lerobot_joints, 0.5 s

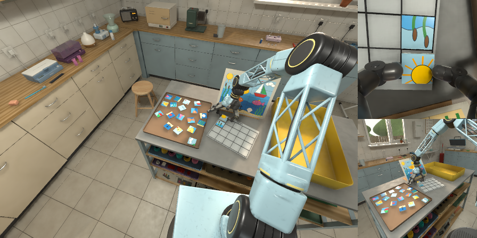R joints 19 50 21 94 -10 50 -58, 721 -19 31, -19 15 -97, 48 88 4, 41, tips 0 -33 158, 30 117 164, 0 31 161, -30 116 164. Torso joints 578. Base. Camera 15 214 843, 62 8 -78, 14 -99 0
{"j1.pos": 19.4, "j2.pos": 50.3, "j3.pos": 20.8, "j4.pos": 94.0, "j5.pos": -10.4, "j6.pos": 50.2, "j7.pos": -58.0, "grip.pos": 27, "thumb_x.pos": 0.0, "thumb_y.pos": -32.9, "thumb_z.pos": 158.5, "index_x.pos": 30.3, "index_y.pos": 117.1, "index_z.pos": 163.6, "middle_x.pos": 0.0, "middle_y.pos": 31.3, "middle_z.pos": 160.9, "ring_x.pos": -30.3, "ring_y.pos": 115.8, "ring_z.pos": 163.7, "t1.pos": 577.7, "forward.pos": 0.0, "left.pos": 0.0, "turn_left.pos": 0.0}

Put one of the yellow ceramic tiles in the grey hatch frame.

{"j1.pos": 19.3, "j2.pos": 51.0, "j3.pos": 20.5, "j4.pos": 94.3, "j5.pos": -10.5, "j6.pos": 49.1, "j7.pos": -57.7, "grip.pos": 17, "thumb_x.pos": 0.0, "thumb_y.pos": -29.7, "thumb_z.pos": 157.2, "index_x.pos": 30.3, "index_y.pos": 119.4, "index_z.pos": 162.0, "middle_x.pos": 0.0, "middle_y.pos": 27.8, "middle_z.pos": 159.6, "ring_x.pos": -30.3, "ring_y.pos": 115.9, "ring_z.pos": 163.6, "t1.pos": 577.7, "forward.pos": 0.0, "left.pos": 0.0, "turn_left.pos": 0.0}
